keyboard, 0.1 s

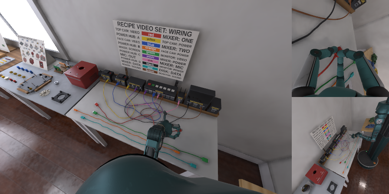R 207 668 291, 84 52 16, 42 -42 -80, 8, tips 0 -17 152, -1 0 145, -16 9 152. Base. Head -18 50. Camera 734, 0 76 65, 100 0 0

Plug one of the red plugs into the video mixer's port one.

> a12 r9 w18 i1 q4 x8 index -1 -1 0 middle 1 -1 -1
